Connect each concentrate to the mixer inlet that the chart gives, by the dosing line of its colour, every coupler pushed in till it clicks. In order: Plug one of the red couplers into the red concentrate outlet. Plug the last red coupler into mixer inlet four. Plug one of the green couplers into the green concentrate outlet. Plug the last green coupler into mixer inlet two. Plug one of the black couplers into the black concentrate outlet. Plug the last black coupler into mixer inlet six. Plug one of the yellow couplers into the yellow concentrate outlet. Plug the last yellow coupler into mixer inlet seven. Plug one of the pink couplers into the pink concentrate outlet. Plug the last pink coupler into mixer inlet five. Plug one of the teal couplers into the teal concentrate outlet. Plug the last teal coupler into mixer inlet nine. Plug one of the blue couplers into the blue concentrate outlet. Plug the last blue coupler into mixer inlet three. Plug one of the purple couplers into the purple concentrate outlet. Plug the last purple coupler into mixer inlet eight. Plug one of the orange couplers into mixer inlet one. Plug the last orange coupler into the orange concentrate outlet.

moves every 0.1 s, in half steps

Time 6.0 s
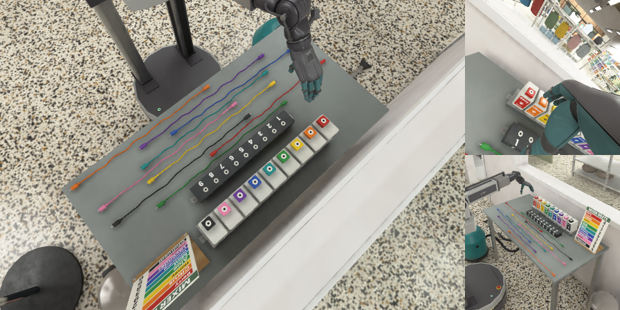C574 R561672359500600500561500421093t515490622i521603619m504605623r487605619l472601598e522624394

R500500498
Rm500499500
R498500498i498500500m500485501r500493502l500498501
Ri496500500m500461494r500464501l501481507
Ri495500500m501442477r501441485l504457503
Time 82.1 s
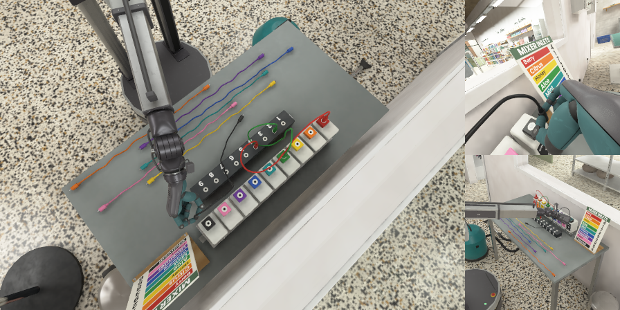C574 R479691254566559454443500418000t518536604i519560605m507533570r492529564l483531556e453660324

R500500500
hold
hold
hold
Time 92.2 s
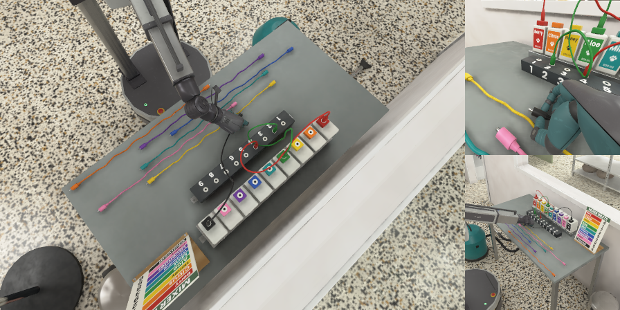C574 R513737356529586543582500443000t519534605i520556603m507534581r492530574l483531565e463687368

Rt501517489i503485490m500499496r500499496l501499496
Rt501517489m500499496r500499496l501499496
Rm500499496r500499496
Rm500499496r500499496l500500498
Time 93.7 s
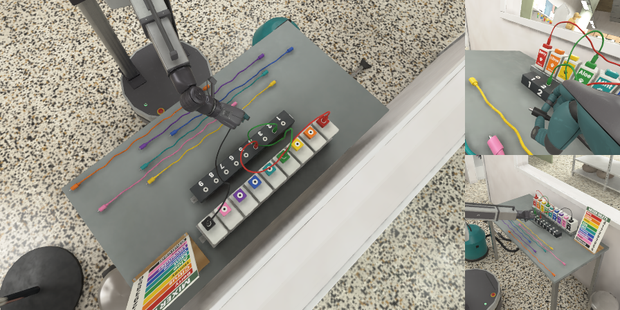C574 R512723352529592528588487454000t519534606i519557603m507533570r492528564l483531556e461673369

R489448457444472494500
R487458455444472496500
R488466449444472498500
R488474449444474500500
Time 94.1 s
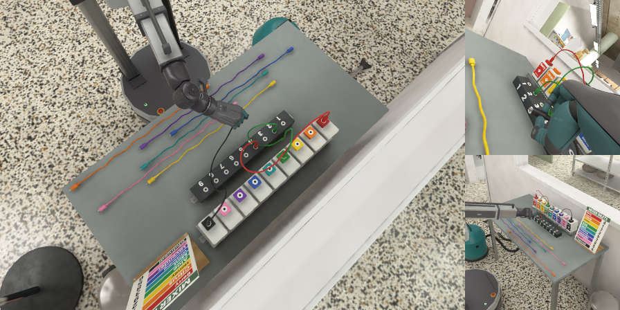C574 R509712341529595492594470486000t519534606i519557603m507533570r492528564l483531556e458666367

R488478445444474502500
R486482445446476504500
R486486441443476506500
R487492437443476506500
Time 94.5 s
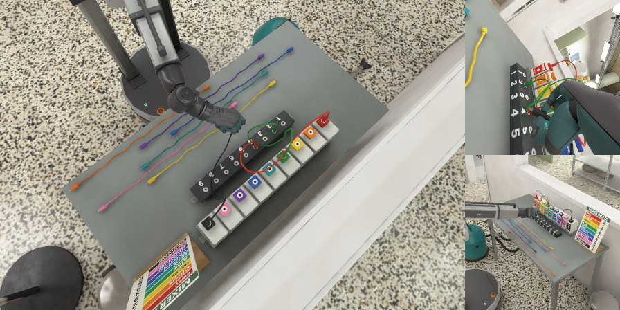C574 R506707328531586460595473515000t519534606i519557603m507533570r492528564l483531556e455664363

R491500429443476508500
R498510424443476510500
R512524423449476512500
R522536423455478513500
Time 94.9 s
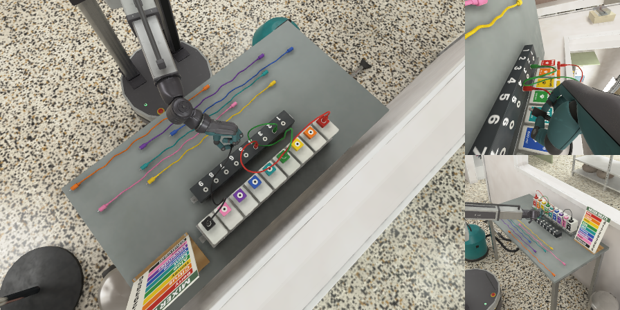C574 R506708312535568435591490540000t519534606i519557603m507533570r492528564l483531556e455668353

R525538440471486508500
R519532457488494503500
R512518477
hold
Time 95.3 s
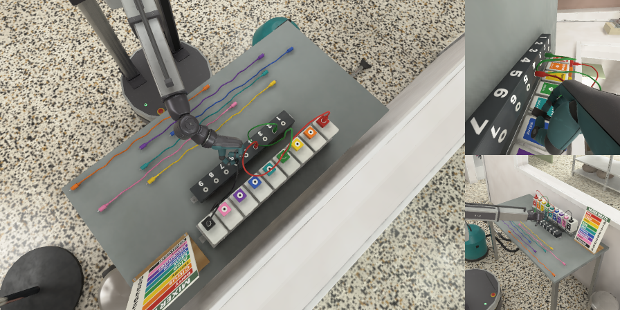C574 R510715302537560430589499546000t519534606i519557603m507533570r492528564l483531556e459675345

hold
hold
hold
hold
R500508502486500497500
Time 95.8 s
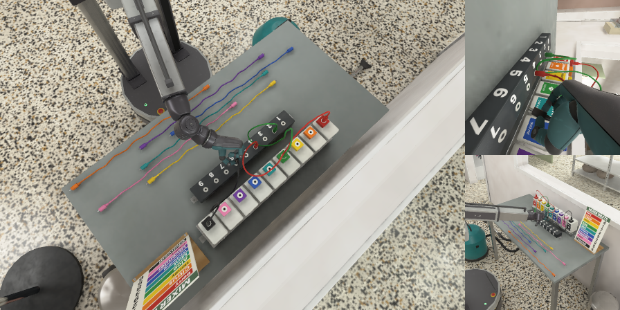C574 R510714302537560430589499546000t519534606i519557603m507533570r492528564l483531556e459675345

R502516504474500494500
R502522504474500496500
R500522502484500499500
hold
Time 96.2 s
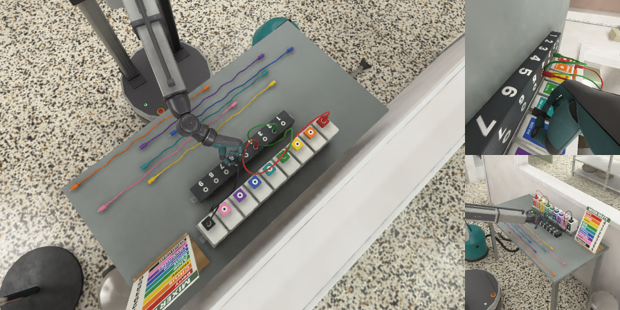C574 R510718302538548421589504546000t519534606i519557603m507533570r492528564l483531556e459681349

R500504500498500500500
hold
hold
hold
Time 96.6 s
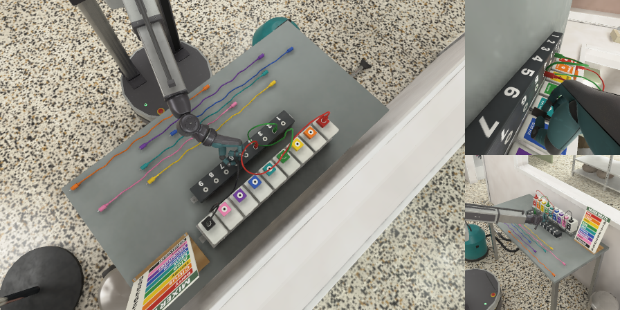C574 R511718303539547421589505546000t519534606i519557603m507533570r492528564l483531556e459682350

R500506498
R500510496
R500512496
R500512498
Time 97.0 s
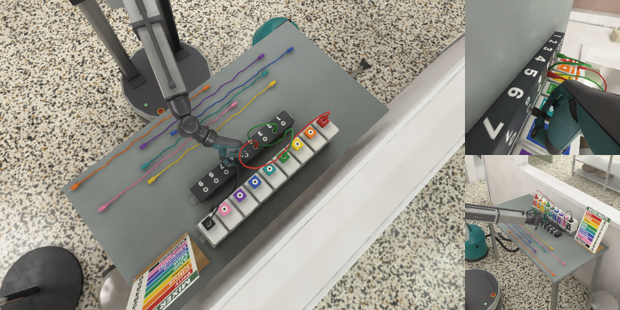C574 R511720302539547421589505546000t519534606i519557603m507533570r492528564l483531556e459683349

R500512500
R500512502
R500510500
hold
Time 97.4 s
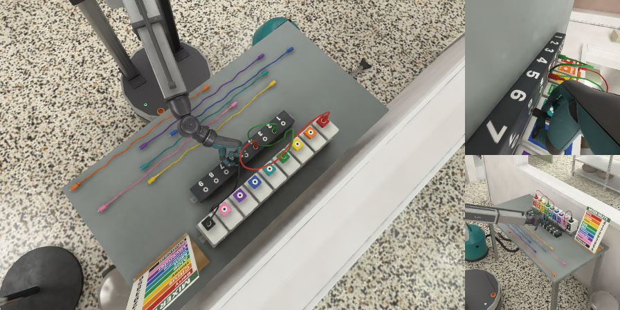C574 R510721303538547421589505546000t518534606i519557603m507533570r492528564l483531556e459685350

hold
hold
hold
hold
R500510496t503521485i504482486r499501499l501500501
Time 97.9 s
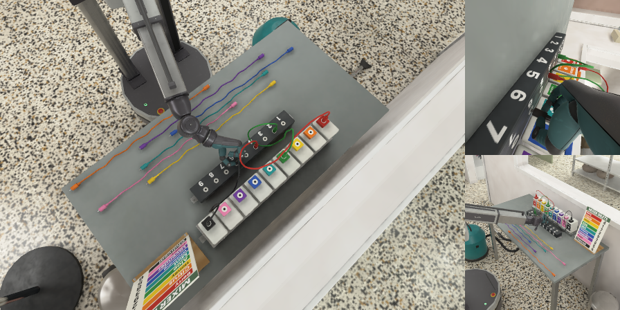C574 R510721303538547421589505546000t518534606i519557603m507533570r492528564l483531556e459685350

R500514496i505481485
R500516496t503522484
R500518496
R500520494i504481486
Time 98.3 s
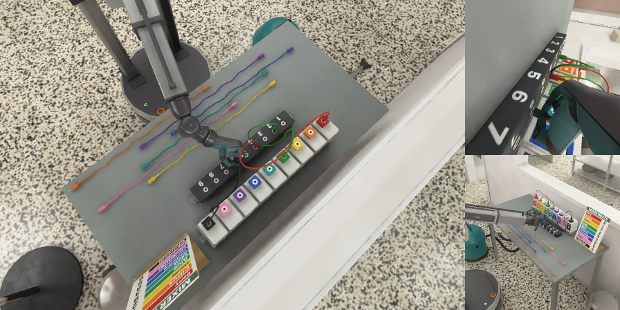C574 R510722303539547421589505546000t516535606i519556603m507533570r492529564l483531556e459686349

R500516494
R500514496
hold
hold
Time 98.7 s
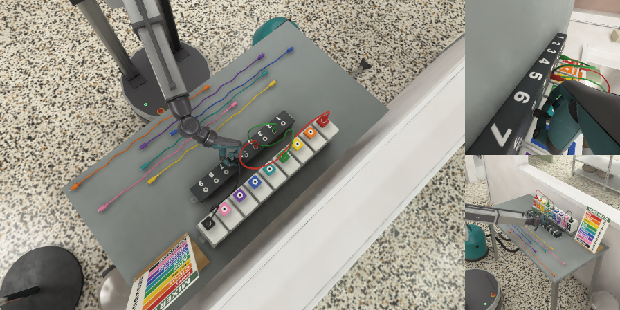C574 R510723303538548421589504546000t516535606i520556603m507533570r492529564l483531556e459686349

R500510498t502512493i502490494
R500506500t501500500i500499500r501500500l501500500
R500504498t500499500i500501500r500500499l500500499
R502502498r499500500l499500500
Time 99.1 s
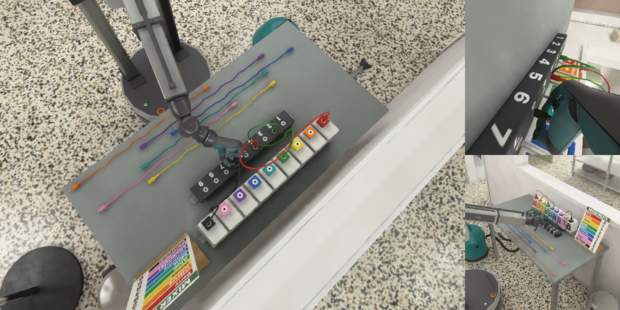C574 R510723303538548421589505546000t516534606i519558603m507533570r493529564l483531556e459686350

Rt500499499r499500500l500500501
R500500502t500499499i500501500l500500501
R493490514t500495500i499504501m500500501r500500501l501500501
R486474529t501493499i499509502m500502505r500501505l500500507
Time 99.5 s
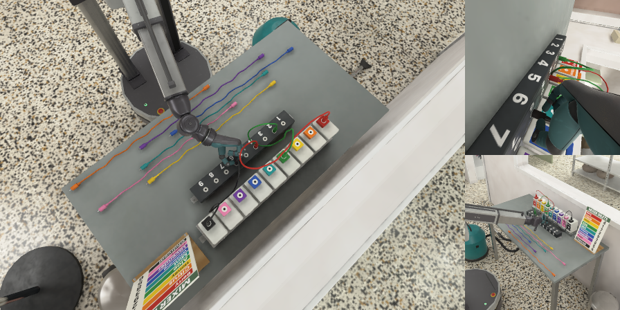C574 R510722304538547421589505546000t516531606i519560603m507533570r492529565l483531556e458685351

R476452546502502500500m500501510r500501506l500500505
R468436556504504502500t501499498i499504501m499502512l500500506
R456418549506512504500t501502499m499502511r500502508l500501508
R444416530510522507500m499502507
